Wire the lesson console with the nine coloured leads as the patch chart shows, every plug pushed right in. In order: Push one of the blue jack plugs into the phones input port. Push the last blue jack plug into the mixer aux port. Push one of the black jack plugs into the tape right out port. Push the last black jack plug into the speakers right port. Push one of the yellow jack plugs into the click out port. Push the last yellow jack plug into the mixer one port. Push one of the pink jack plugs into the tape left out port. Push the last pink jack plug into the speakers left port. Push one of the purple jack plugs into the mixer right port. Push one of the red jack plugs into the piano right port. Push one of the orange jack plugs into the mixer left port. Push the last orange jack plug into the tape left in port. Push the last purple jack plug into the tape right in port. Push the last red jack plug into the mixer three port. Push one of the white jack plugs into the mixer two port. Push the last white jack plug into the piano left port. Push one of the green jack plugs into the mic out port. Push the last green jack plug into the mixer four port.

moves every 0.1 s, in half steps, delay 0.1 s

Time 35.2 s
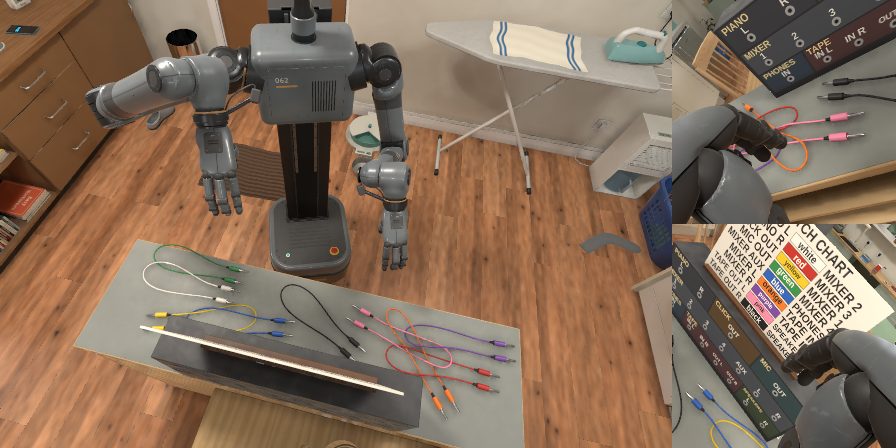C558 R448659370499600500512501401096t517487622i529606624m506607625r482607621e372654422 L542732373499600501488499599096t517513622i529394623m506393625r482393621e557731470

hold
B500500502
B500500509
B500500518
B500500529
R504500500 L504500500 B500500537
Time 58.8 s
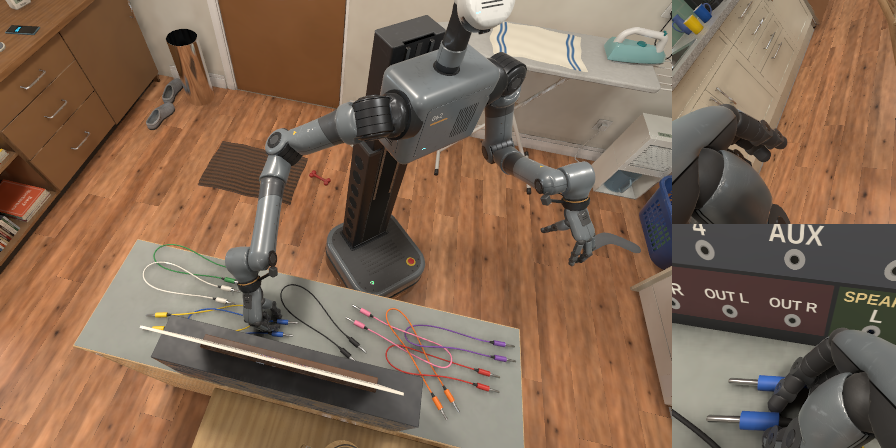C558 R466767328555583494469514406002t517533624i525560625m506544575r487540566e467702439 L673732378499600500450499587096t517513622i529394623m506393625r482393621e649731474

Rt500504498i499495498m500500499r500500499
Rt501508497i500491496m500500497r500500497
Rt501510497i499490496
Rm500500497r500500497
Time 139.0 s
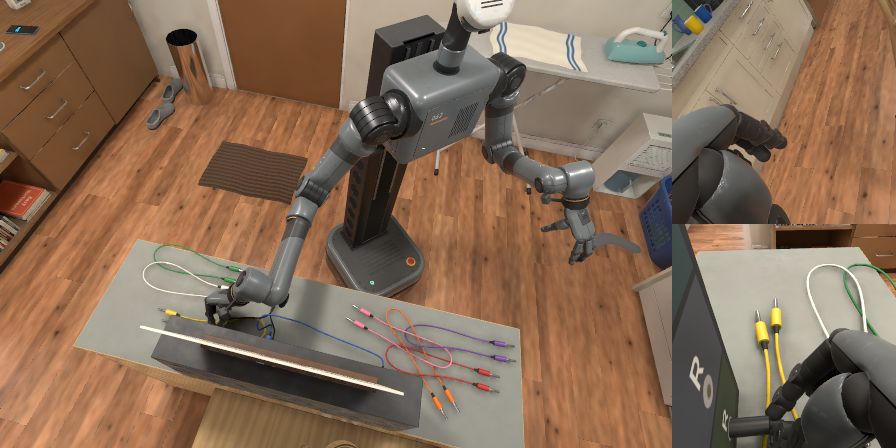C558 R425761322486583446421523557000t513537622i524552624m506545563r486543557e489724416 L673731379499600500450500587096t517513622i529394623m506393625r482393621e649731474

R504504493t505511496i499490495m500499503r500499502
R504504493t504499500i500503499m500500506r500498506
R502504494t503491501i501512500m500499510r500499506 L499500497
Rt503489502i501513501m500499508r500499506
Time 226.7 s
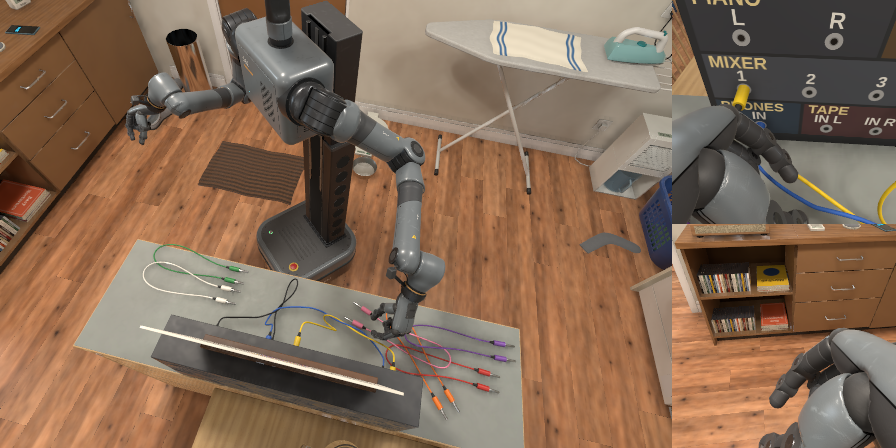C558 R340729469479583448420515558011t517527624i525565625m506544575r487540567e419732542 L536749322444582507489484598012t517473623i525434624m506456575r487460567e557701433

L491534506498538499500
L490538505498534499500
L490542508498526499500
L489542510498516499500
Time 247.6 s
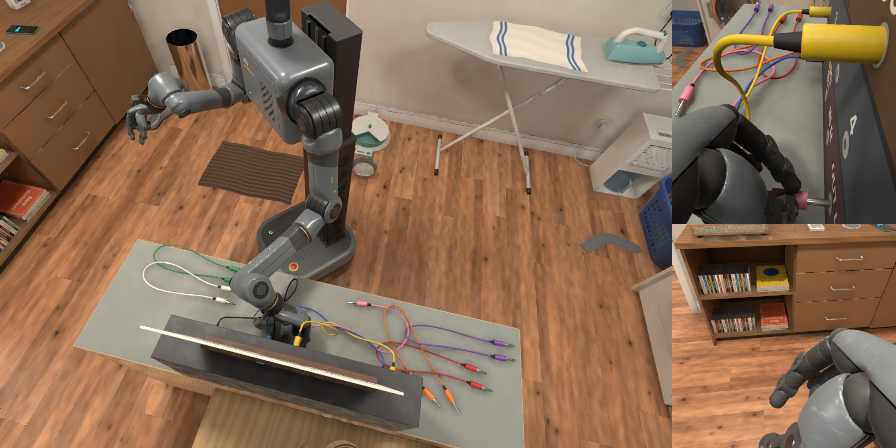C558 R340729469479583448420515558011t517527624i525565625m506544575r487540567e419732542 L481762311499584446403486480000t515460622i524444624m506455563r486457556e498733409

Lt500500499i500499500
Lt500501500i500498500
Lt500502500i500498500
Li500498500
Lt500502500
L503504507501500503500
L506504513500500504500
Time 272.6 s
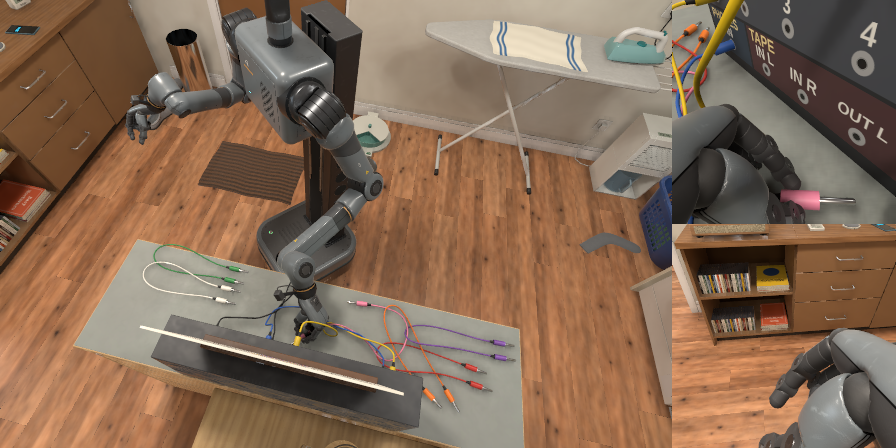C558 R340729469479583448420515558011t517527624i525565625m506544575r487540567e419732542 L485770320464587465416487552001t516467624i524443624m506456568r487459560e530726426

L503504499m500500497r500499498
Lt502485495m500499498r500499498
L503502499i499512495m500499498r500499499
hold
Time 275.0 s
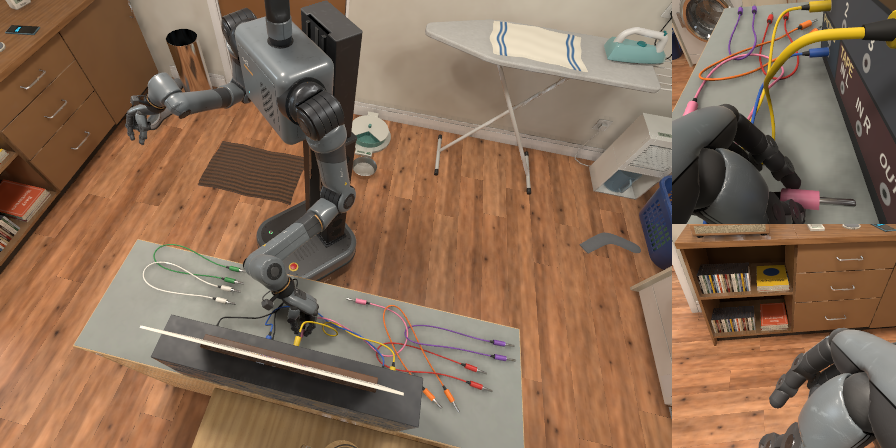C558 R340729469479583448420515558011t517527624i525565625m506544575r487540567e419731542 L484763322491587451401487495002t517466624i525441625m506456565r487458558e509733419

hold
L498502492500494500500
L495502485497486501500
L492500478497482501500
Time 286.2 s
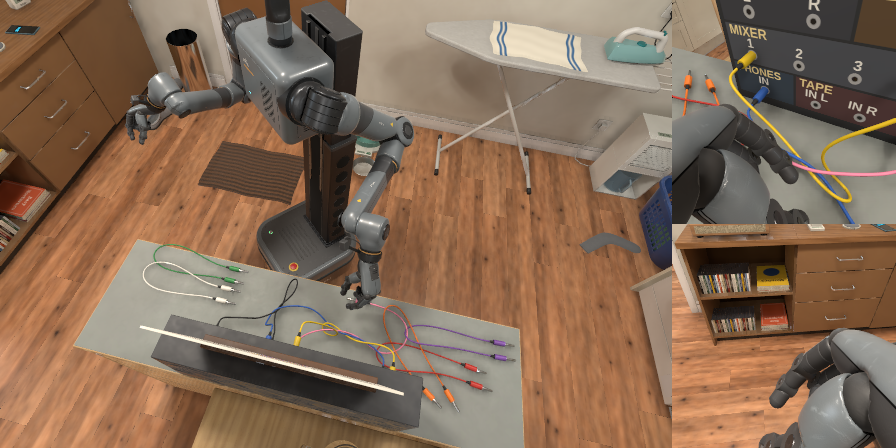C558 R340729469479583448420515558011t517527624i525565625m506544575r487540567e419732542 L520748341449585488454485587012t517473624i525434625m506456575r487460567e552700457

L540526509498540496500e507490500
L538526510498538496500e507494493
L537528509499536497500e505498489
L536530511499532497500e501504487
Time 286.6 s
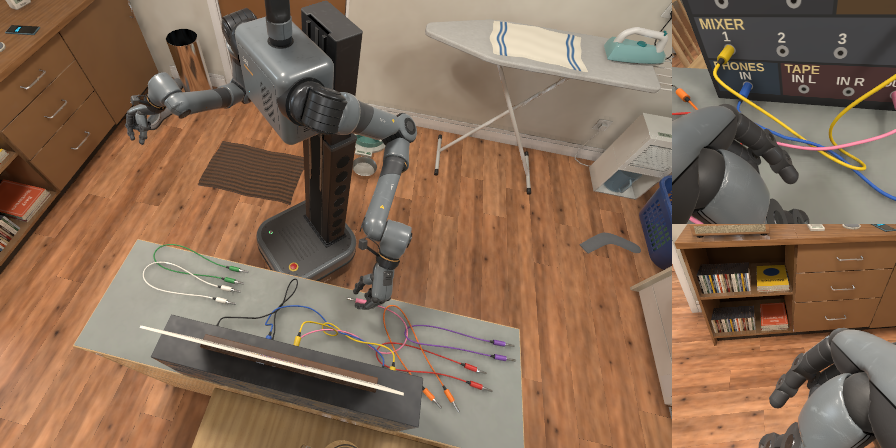C558 R340729469479583448420515558011t517527624i525565625m506544575r487540567e419732542 L528754344449586501479487597012t517473624i525434625m506456575r487460567e553699456

L533534512499522497500e493514493
L530538512501512498500e492514497
L522532510
L515522507
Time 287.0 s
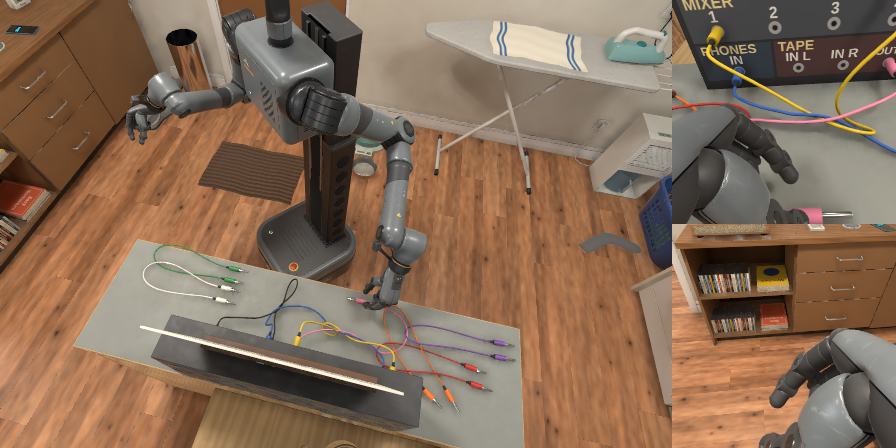C558 R340729469479583448420515558011t517527624i525565625m506544575r487540567e419732542 L534761346450587507490487599012t517473624i525434625m506456575r487460567e552701455

hold
hold
hold
L499510497498504499500e495510497
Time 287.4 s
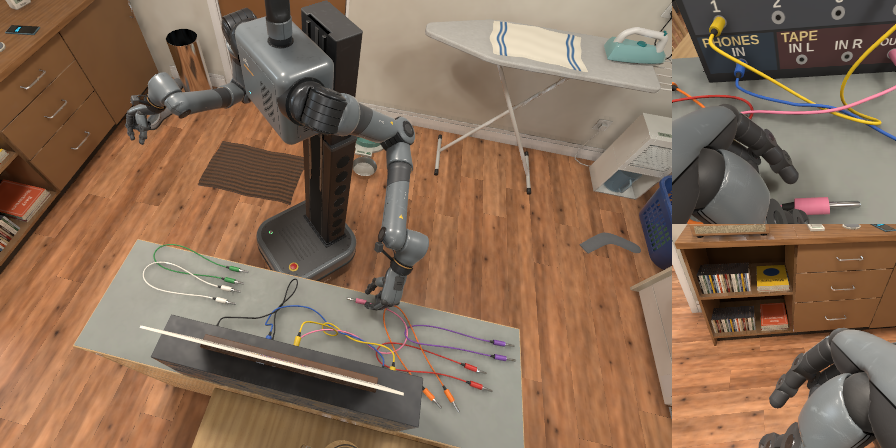C558 R340729469479583448420515558011t517527624i525565625m506544575r487540567e419732542 L535762347451587507490487599012t517473624i525434625m506456575r487460567e552701455

L498518496498506499500t500496499i500504499m500500499r500500499e491518492
L492524497500506500500t500498500i500501500m500500501r500499500e489518491
L490526501500504500500i500501500m500500501
L489524502t500496499i500504499m500500499r500500499
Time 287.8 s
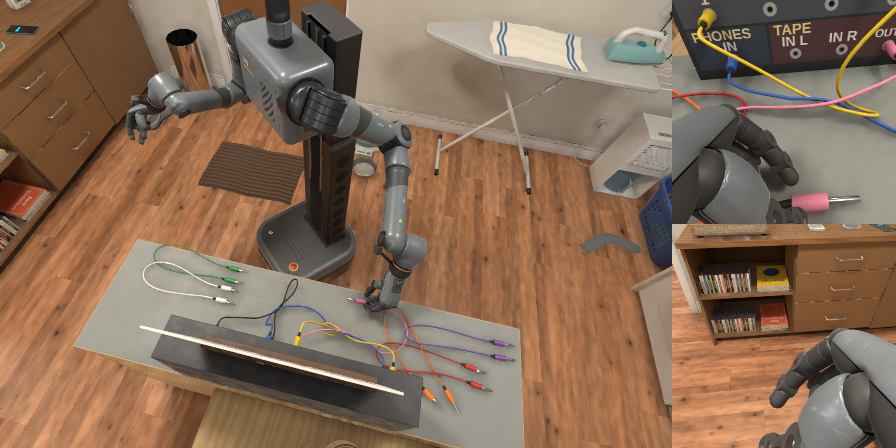C558 R340729469479583448420515558011t517527624i525565625m506544575r487540567e419731542 L534767346451587508494487599009t517471623i525436625m506456575r487459567e550704454

L492520502t499500500i500499500m500500499r500501500
L493514500t500497499i500502499m500500499r500500499
L496510500t500500501i500499501m500500501r500500501
Lt500499500
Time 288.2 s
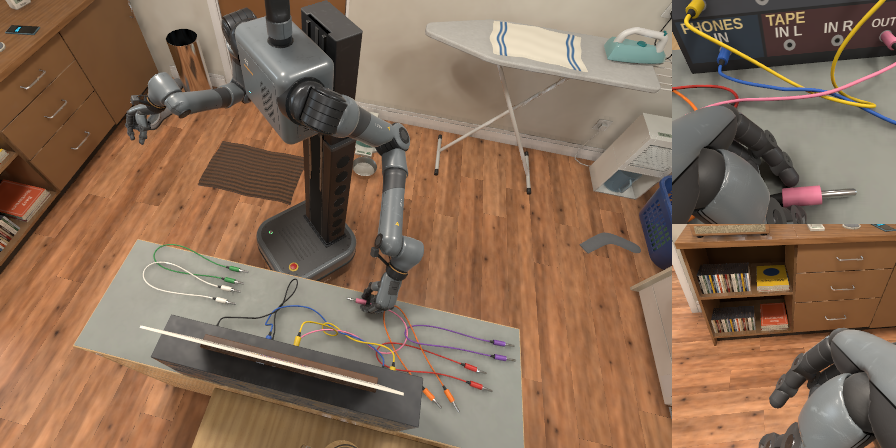C558 R340729469479583448420515558011t517527624i525565625m506544575r487540567e419731542 L533770347451587508494488599006t517469623i525438624m506456574r487460566e549706453

Lt500495499i500504499m500500498r500500498
L496510500t500490497i499508497m500500497r500500497
Lm500500497r500500497
Lt500491498m500500497r500500497
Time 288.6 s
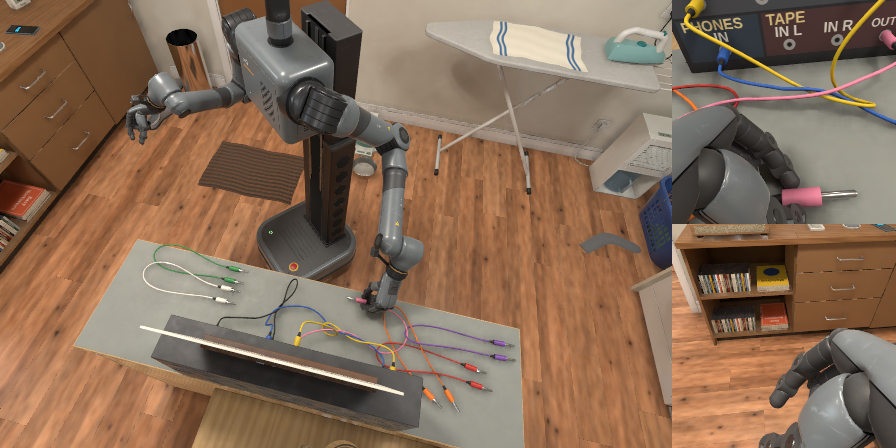C558 R340729470479583448420515558011t517527624i525565625m506544575r487540567e419731542 L532770347451587508494487599003t517468623i525442623m506456572r487460564e549706453

Lm500500497r500500497
Lm500500497r500500497
Lm500500497r500500497
Lm500500497
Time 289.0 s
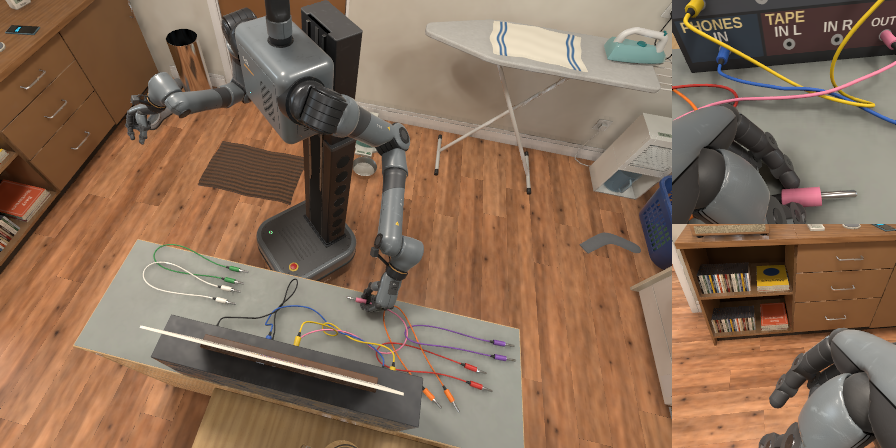C558 R340729470479583448420515558011t517527624i525565625m506544575r487540567e419731542 L532770347451587508494487599003t517468623i525442623m506456568r487460560e549706453

R499496497 Lm500500497r500499497
R499488497e500490500 Lm500500497e494496498
R500480496e500478500 L497510498m500500497e493490496
R502474497e502472501 Lm500499498r500499499e492484495
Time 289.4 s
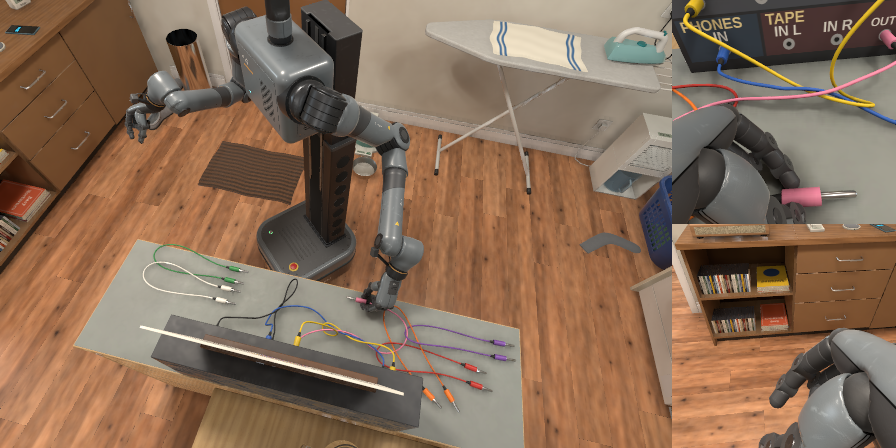C558 R340727470479583448420515558011t517527624i525565625m506544575r487540567e419731542 L532770347451587508494487599002t517468623i525442623m506456565r487459558e549705453

R501470498e502468501 Le490482494
R499464497e502462501 Lr500499499e488480492
R499462497e500460500 Le488478490
R499462497e500460500 L498510496e488478490
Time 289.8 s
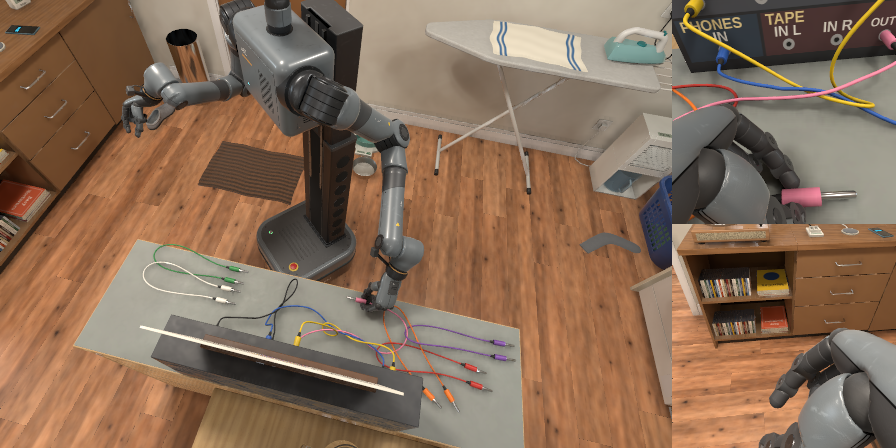C558 R340719470479583448420515558011t517527624i525565625m506544575r487540567e419722542 L532770347451587509494487599003t517468623i525442623m506455564r486458556e547699451

R501462498e500460500 Li500505499e488478490
R500464496e500462500 Le488478490
R500468496e500466500 Lt501491498e489480491
R500472496e500474500 L498508499t501490498e491486492
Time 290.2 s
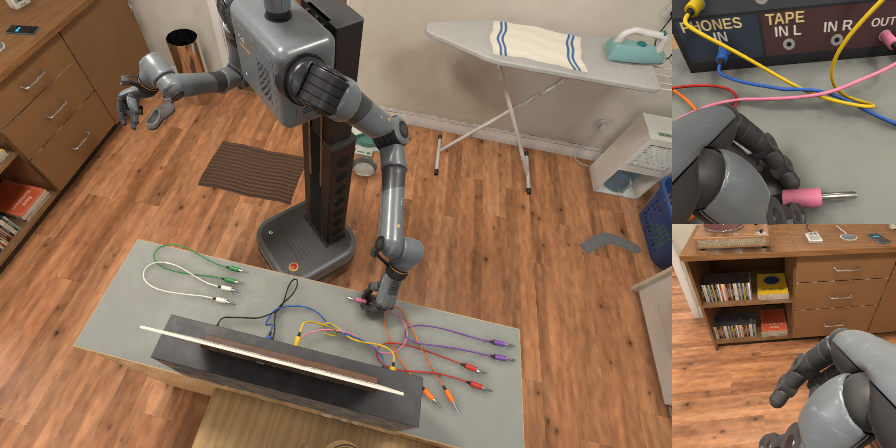C558 R340711470479583448420515558011t517527624i525565625m506544575r487540567e419714542 L532770347451587509494487599003t518468623i524442623m506455564r486458556e546694449

R501480498e500482500 L498508499e492490495
R501488498e500488500 Li499505498e495494497
Lt500490497i500506498
R500498496
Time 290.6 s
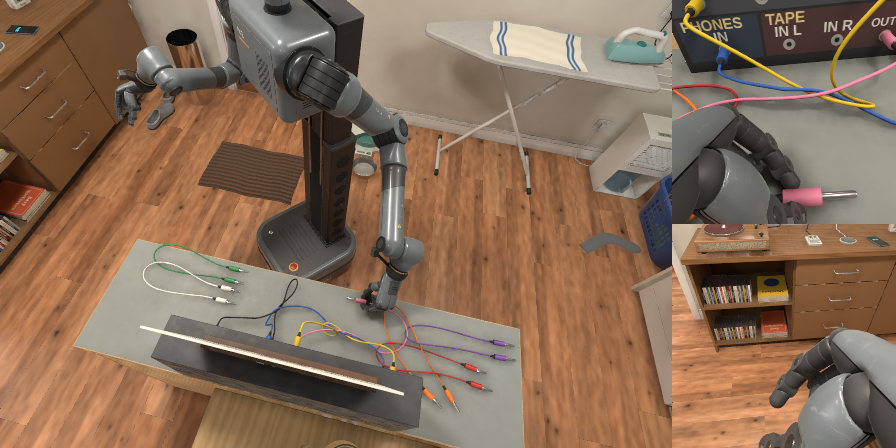C558 R340709470479583448420515558011t517527624i525565625m506544575r487540567e419711542 L532770347451587509494487599003t518468623i525442623m506455564r486458556e545692448

hold
hold
hold
L498502499499500502500t500488497i499508498
L498496499t500485495i499510496
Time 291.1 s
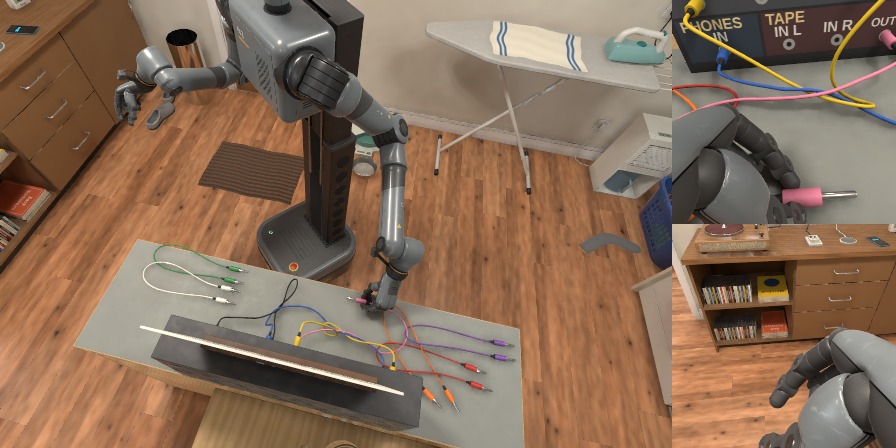C558 R340708469479583448420515558011t517527624i525565625m506544575r487540567e419711542 L532770347451587509495487599002t517467623i525442624m506455564r486458556e545692448

L499494497499498502500t501485495i499511496
Lt502488496i499510496
Lt504493498i500506498
L501496503t504495499i500504499
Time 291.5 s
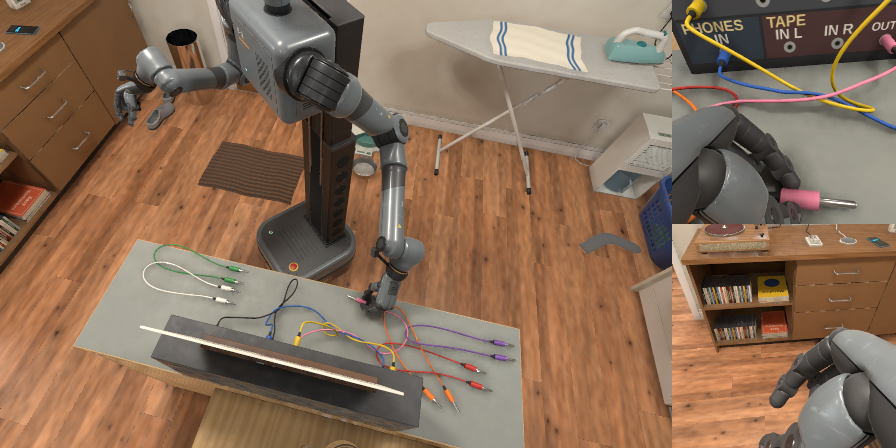C558 R340708469479583448420515558011t517527624i525565625m506544575r487540567e419711542 L532769347450586508494487599001t515466623i525442624m506455564r486458556e545692449

hold
R500500500 L500498500r500500501
L495494497m500500501
L488484497
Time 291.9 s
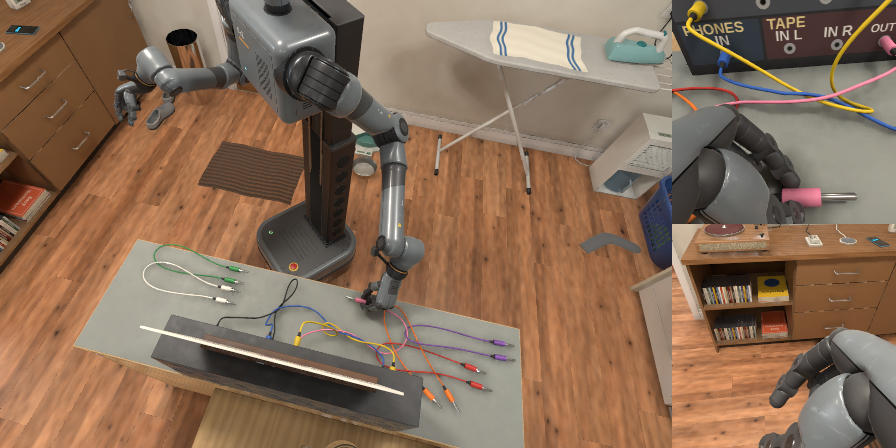C558 R340708469479583448420515558011t517527624i525565625m506544575r487540567e419711542 L532768347450586508494487599002t517466623i525441624m506455564r486458557e545691449

L472464496500498500500
L453444496500496500500
L434438503500496500500
L421440511500496500500t501493498i499508497
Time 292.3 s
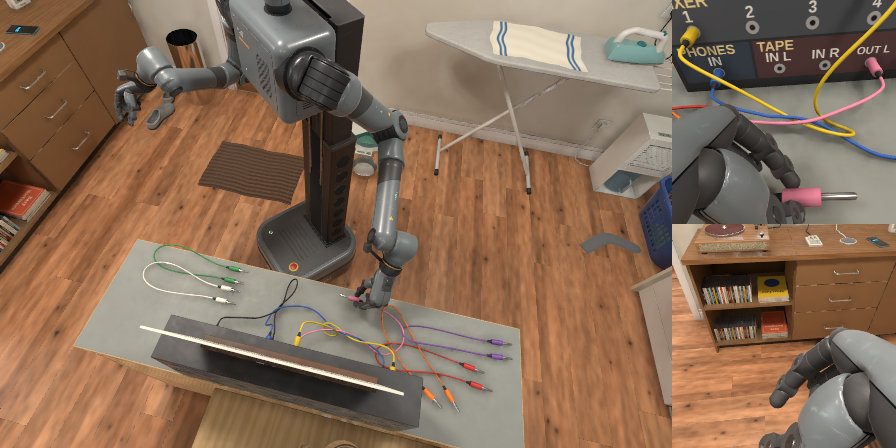C558 R340708469479583448420515558011t517527624i525565625m506544575r487540567e419711542 L522758346450586507492488599002t517466623i525441624m506455564r486458557e544691453

L414444516500496500500t501491498i499509497m500500499r500500499
L412446515500496500500t502489497i499510496
L414462504500496500500t503488497i499512496
L416478491501494503500t503487496i499513495e481520488
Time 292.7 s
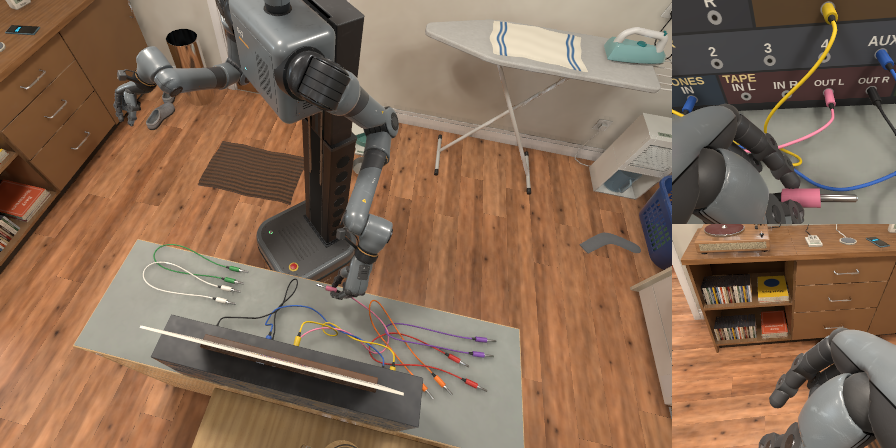C558 R340708469479583448420515558011t517527624i525565625m506544575r487540567e419711542 L506748348451587505489488599001t516466623i525442624m506455564r486458556e539693458

L419478486501492503500t503486496i499514495e500510478
L423472491500490500500t504485495e506504480
L419466507500486500500e500504488
L413464520499480502500e496506495
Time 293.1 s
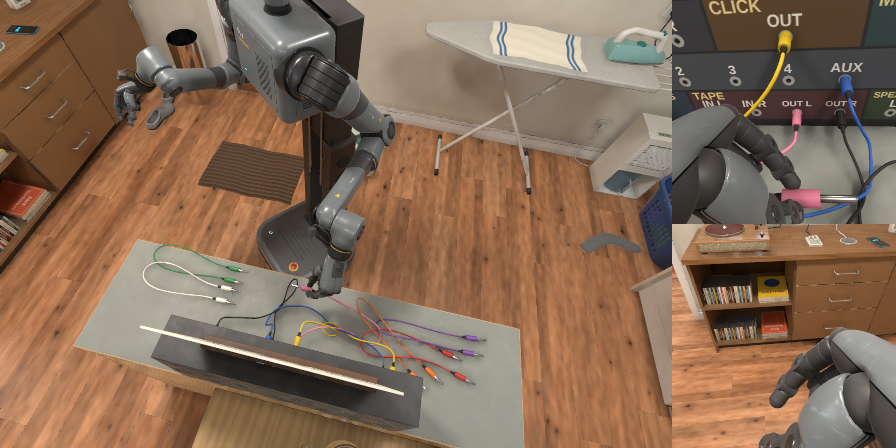C558 R340708469478583448420515558011t517527624i525565625m506544575r487540567e419711542 L486742346450587502481487597000t516465623i524442624m506455564r486458556e537696454

L406476520499478502500e487514487
L400496514500476500500e477524473
L399520509500476500500e474530459
L401534503499476502500e471532448
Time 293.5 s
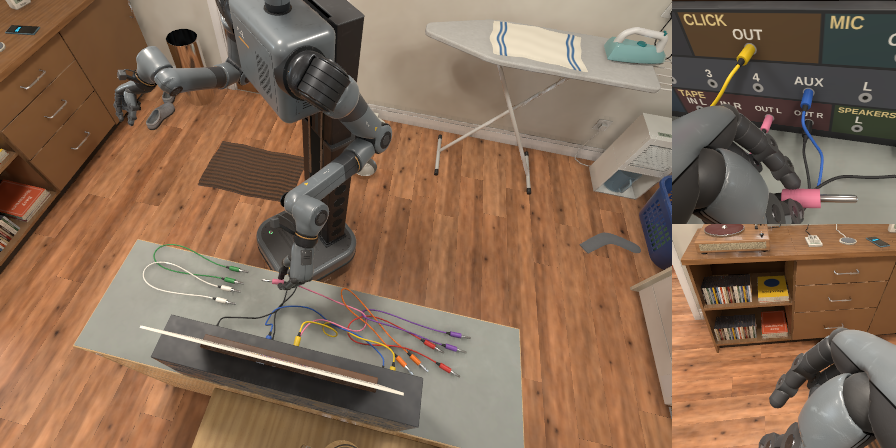C558 R340708469479583448420515558011t517527624i525565625m506544575r487540567e419711542 L465740349451587493464487593000t516465623i524442624m506455564r486458556e533701449

L405540500499476502500e471532438
L412540500499476502500e467530433
L432534502501474503500e464526446
L455526500502470501500e462520459
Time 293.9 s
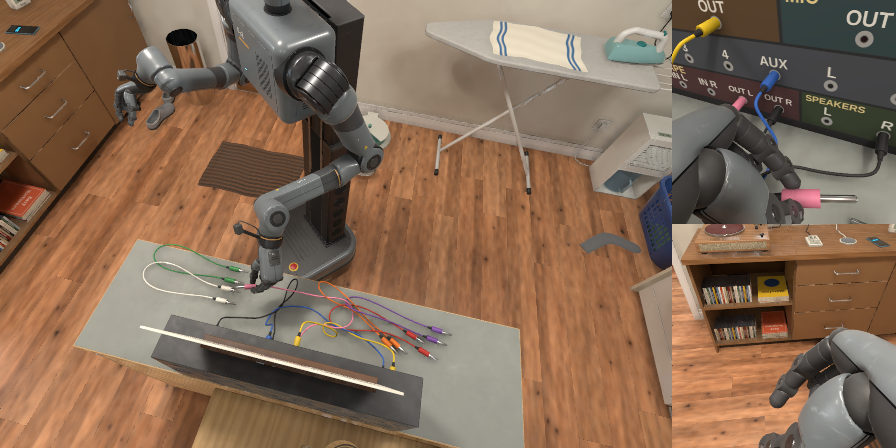C558 R340708469479583448420515558011t517527624i525565625m506544575r487540567e419711542 L447749349452586484448487585000t516465623i524442624m506455564r486458556e526707437

L478518498500466500500t504491497i499510496e469514463
L491510496499464502500t503495499i499506498e477510466
L498508496499462502500e468512479
L498508496500462500500e463514481
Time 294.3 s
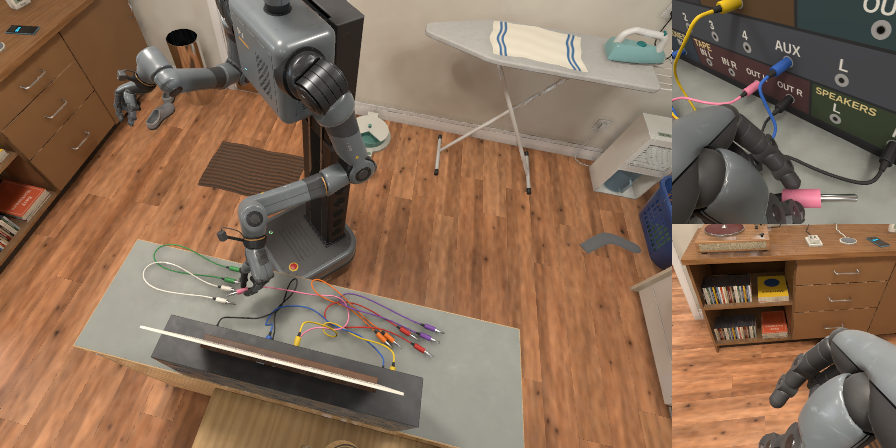C558 R340708469479583448420515558011t517527624i525565625m506544575r487540567e419711542 L444751348458586471428488568001t517466623i525442624m506455564r486458556e519710430

L495510497502462501500t503492498i499507497e462512478
L496510495500462500500t503491498i499509497e465510470
L496510495500462500500t503493498i499507498e463508472
L497510493500462500500t503493498e454510482
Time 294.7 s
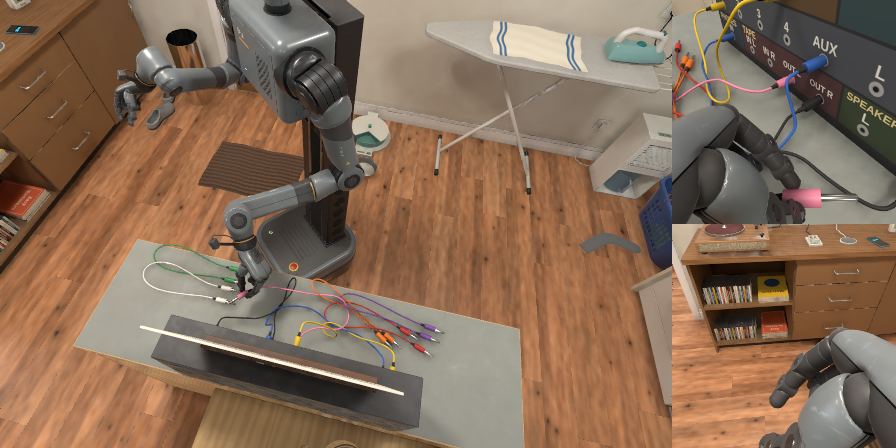C558 R340708469479583448420515558011t517527624i525565625m506544575r487540567e419711542 L443754347468586460412487545001t517466624i525441625m506455564r486458556e511712425

L497508493499462502500t503491497i499509496e447510494
L496508495499462502500t502494498i499507497e444508498
L495508497502462501500
L497510493500464500500r500500501
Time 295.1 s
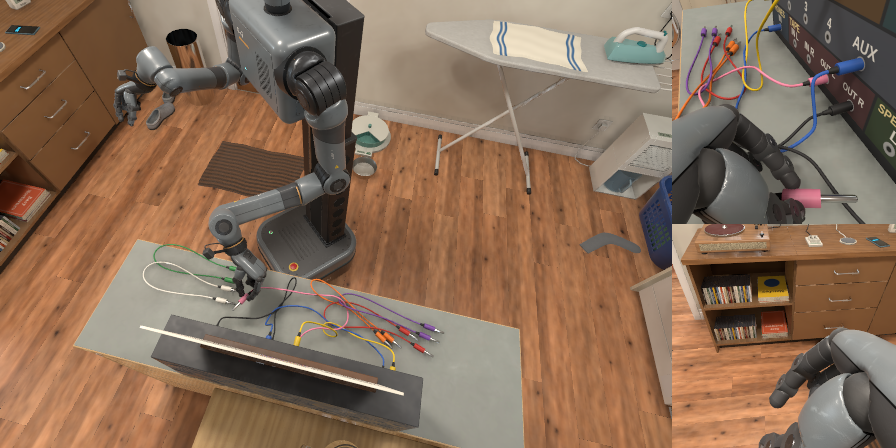C558 R340708469479583448420515558011t517527624i525565625m506544575r487540567e419711542 L443755346479586453403487519001t517465623i525441624m506455564r486458556e500714424

L498512489500466500500m500500501
L499512483500470500500
L503516469500480500500
L509520456500490500500
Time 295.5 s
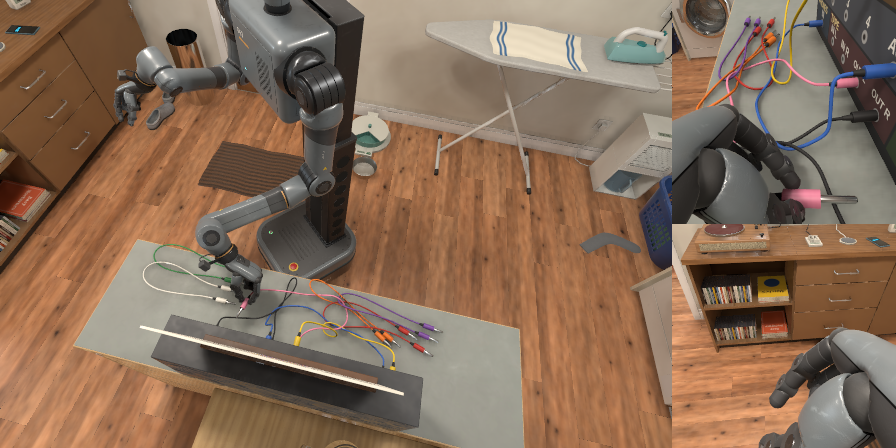C558 R340708469479583448420515558011t517527624i525565625m506544575r487540567e419711542 L443758341490586449401487498001t517465623i525441624m506455564r486458557e490714421

L513522451
L513520454t503493498i499509497
L508514465t503491498i499510497m500500499r500500499
L505508477t502493498i499509497
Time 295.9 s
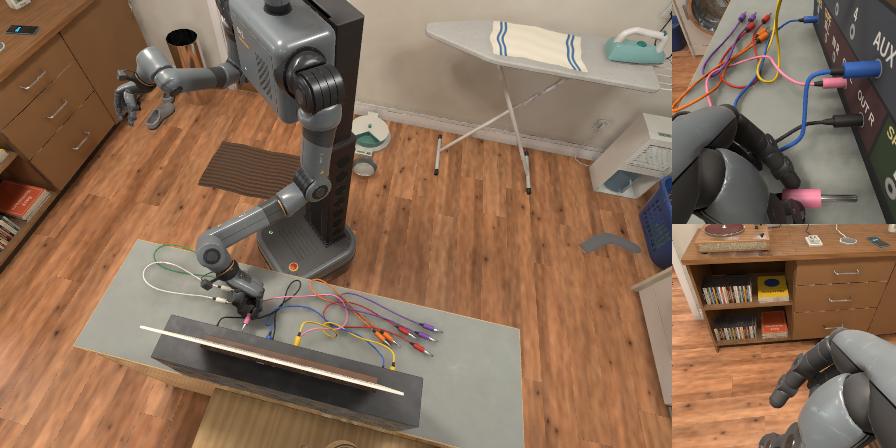C558 R340708469479583448420515558011t517527624i525565625m506544575r487540567e419711542 L446763332491586449401487496001t518466623i525442624m506455564r486458557e488713415

L502504489t502494499i499507498
hold
L502500501500498500500
Lm500500501r500500501
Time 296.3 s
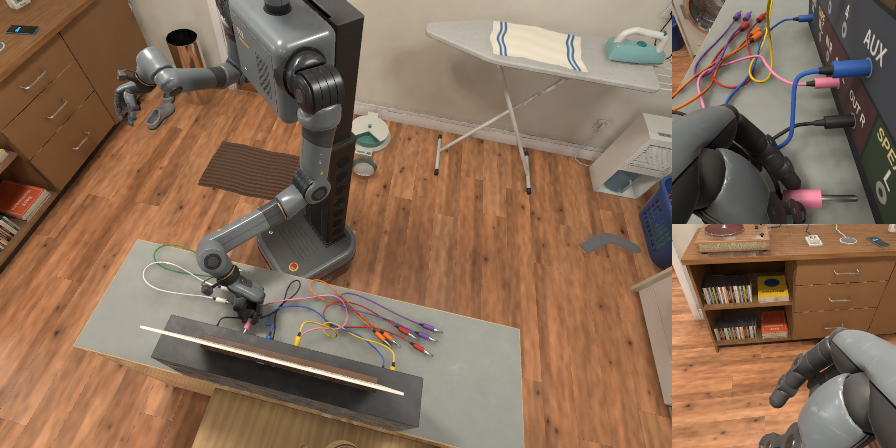C558 R340708469479583448420515558011t517527624i525565625m506544575r487540567e419711542 L446763331491586449401487496001t518466624i524442625m506455564r486458556e488713415

L500500500
L496498495503496499500
L496496488503492499500
L495494482504490500500
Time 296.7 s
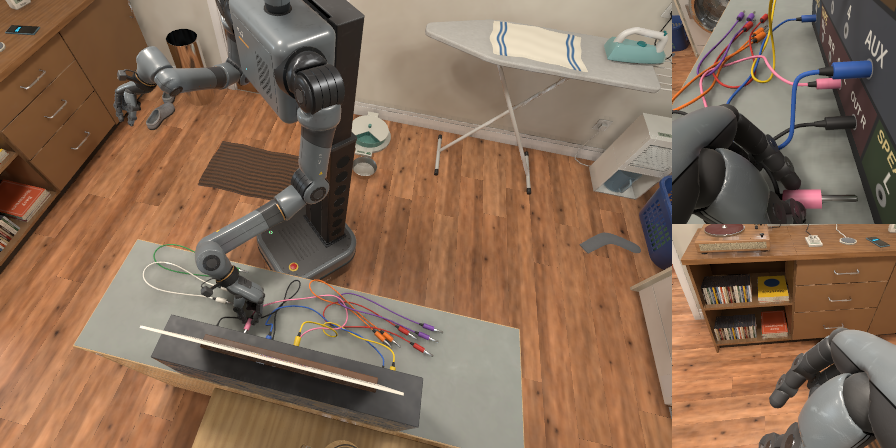C558 R340708469479583448420515558011t517527624i525565625m506544575r487540567e419711542 L446763329493586450401487493001t518466624i524442625m506455564r486458557e486713413

L493494481504490500500
L495496482
L496500483
L496500483t499494498
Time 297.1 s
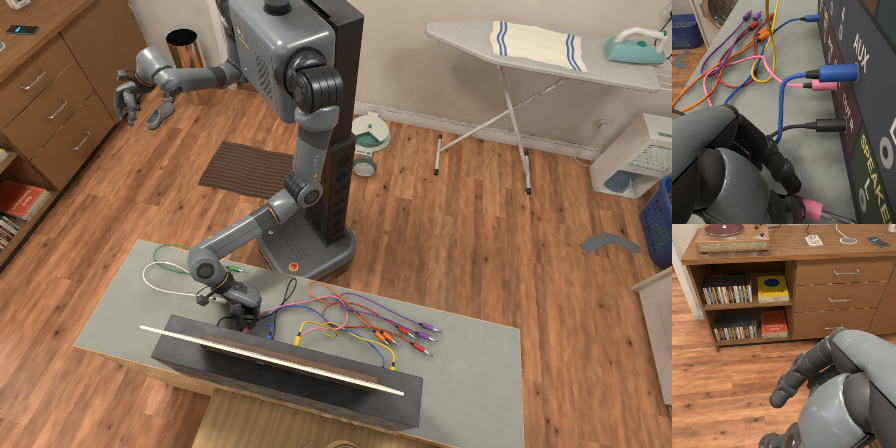C558 R340708469479583448420515558011t517527624i525565625m506544575r487540567e419711542 L444763326495587452402487488000t519461623i524447623m506455564r486458557e482711409

L498502484t499495498i500503499
L499502487t498502501i500497502m500501511r500502509e500496486
Lt499500502i500499502
Li500501501m500500508
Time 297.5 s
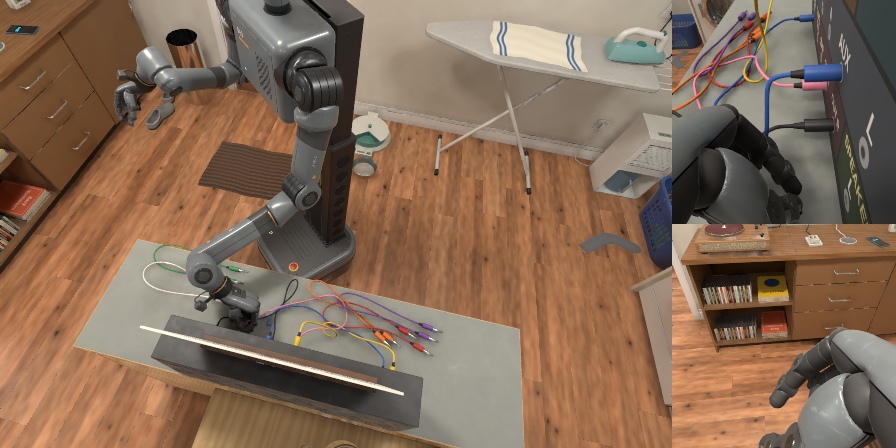C558 R340708469479583448420515558011t517527624i525565625m506544575r487540567e419711542 L444763323495587451402487488000t517461623i524445625m506457573r487460564e482710407

Lt500496500i500504500
L500496500t500500499i500502500r500500501
L501488503t500504500i500497501
L503478507500502500500t500510500i501491500
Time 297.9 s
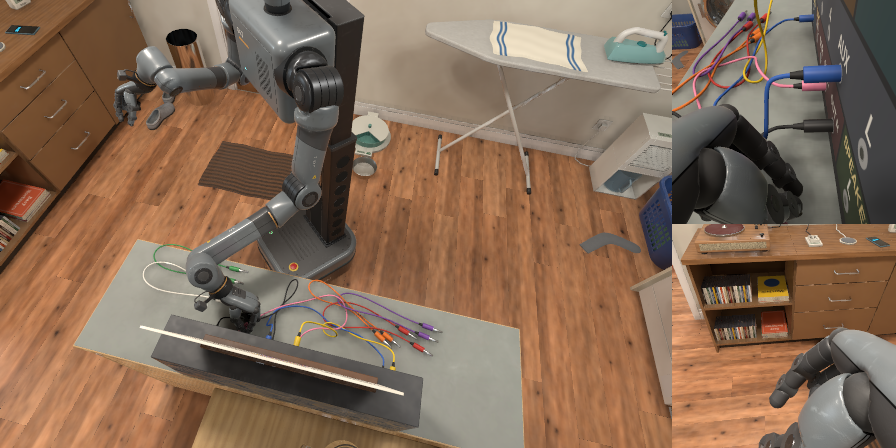C558 R340708469479583448420515558011t517527624i525565625m506544575r487540567e419711542 L444762323495587451402487488000t517461624i524447625m506456575r487460567e482711407

L506466516500510500500t500511500i501488500
L506460523500518500500t500509500
L507470526500528500500
L508480524498534499500i500498500
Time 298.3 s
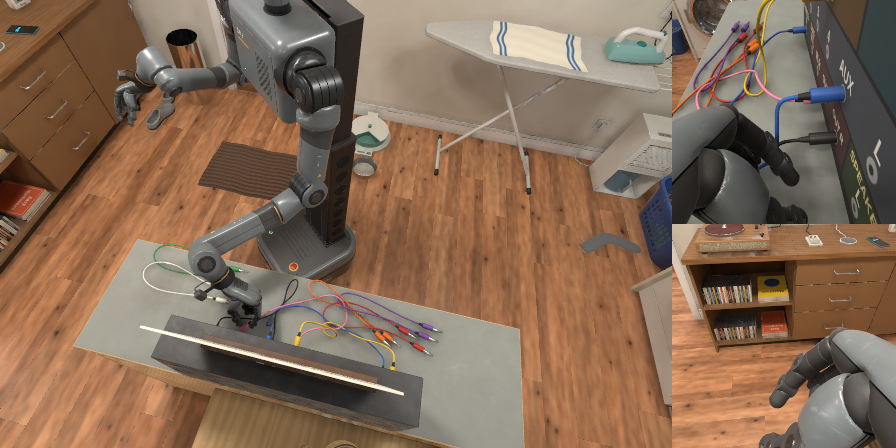C558 R340708469479583448420515558011t517527624i525565625m506544575r487540567e419711542 L445755327488587453401487501010t517472624i525435625m506456575r487460567e489713412

L509488520498538499500
L508494517500538500500
L506498516500538500500e565496513
L505500510500538500500
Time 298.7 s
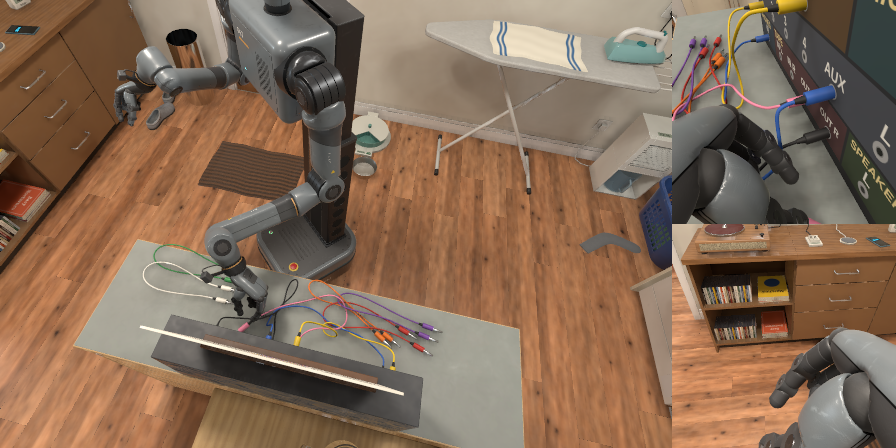C558 R340708469479583448420515558011t517527624i525565625m506544575r487540567e419711542 L446753331476587457405487528011t517473624i525435625m506456575r487460567e502713416

L502506504500540500500
L501514498499538502500
L502520494499532502500
L502524497500526500500
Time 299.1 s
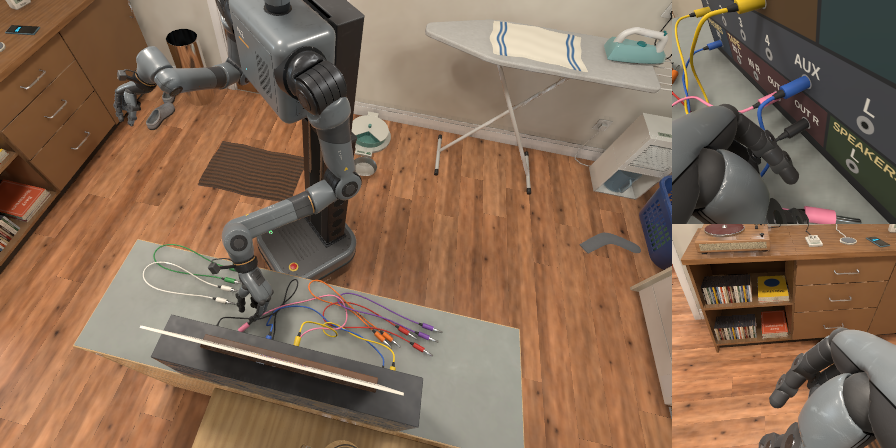C558 R340708469479583448420515558011t517527624i525565625m506544575r487540567e419711542 L447755332465587464415487551011t517473624i525435625m506456575r487460567e511711417

L501522498500516500500
L502516501500508500500
hold
hold
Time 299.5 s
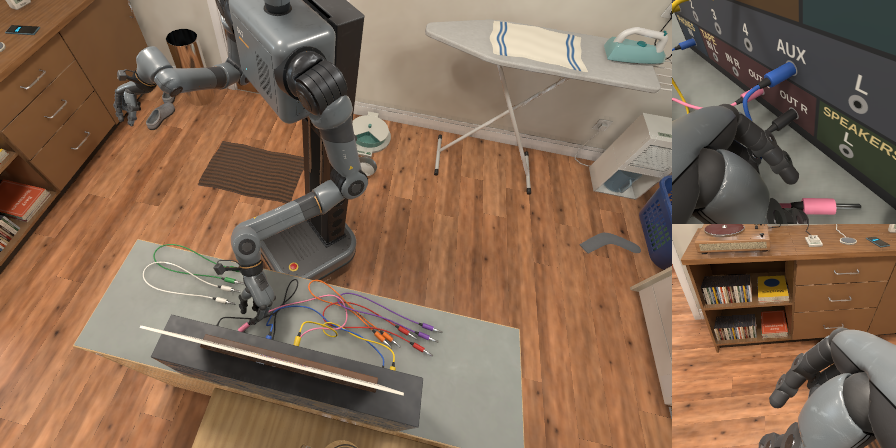C558 R340708469479583448420515558011t517527624i525565625m506544575r487540567e419711542 L447759332462587468421487560011t517473624i525435625m506456575r487460567e516710417

hold
L496508495499502502500t500498500i500502500
L495520490499504502500t500496499i500504499
L493528486499506502500t500491498i499509498m500500498r500500498e500498486
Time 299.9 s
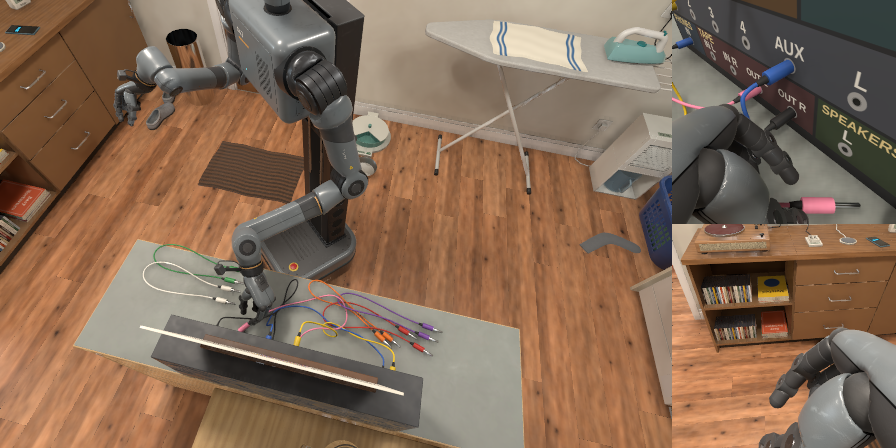C558 R340708469479583448420515558011t517527624i525565625m506544575r487540567e419711542 L446761331461586468422487561009t517471624i525437625m506456575r487460567e515710417

L491530485499508502500t500497499i500503499m500501500r500501500
L491526487499506502500t501494498i500506498m500500498r500500499
L494520491t500503501i500496501m500500501r500500501
L494518494
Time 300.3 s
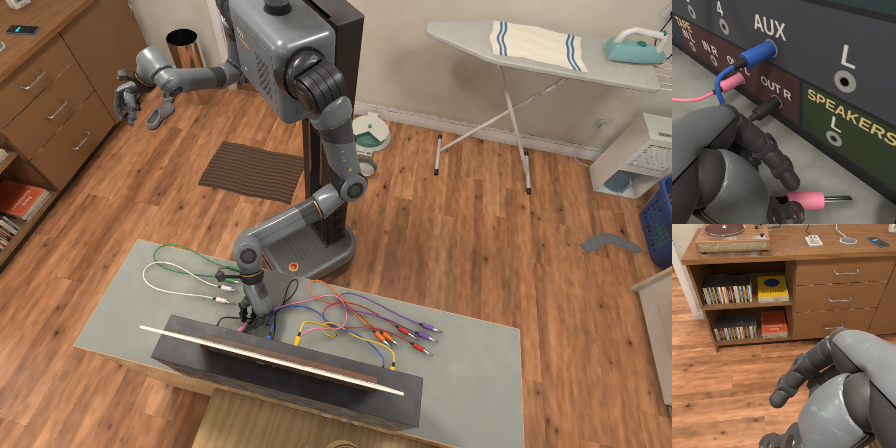C558 R340708469479583448420515558011t517527624i525565625m506544575r487540567e419711542 L444767328459586469424486564000t517466622i525442623m506456574r487460566e514710414

L495518497
L497514498
L497510498
L498506499
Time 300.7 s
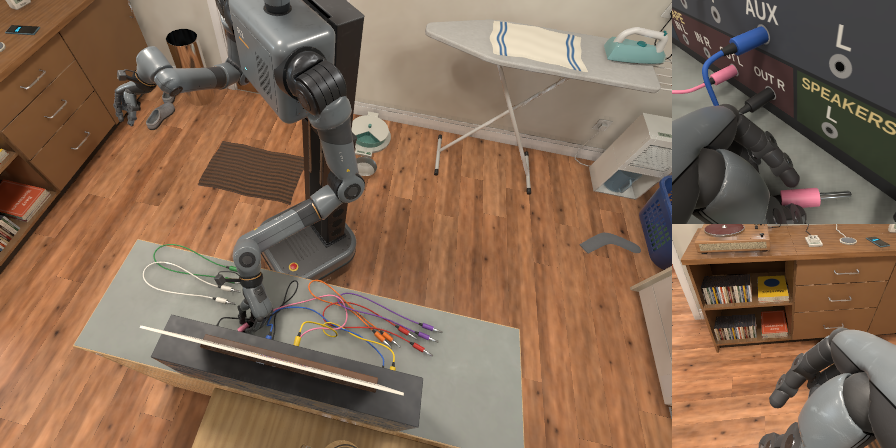C558 R340708469479583448420515558011t517527624i525565625m506544575r487540567e419711542 L444770328459586469424487564006t517469623i525438625m506456575r487460566e513710414

hold
Lt500501500
hold
hold
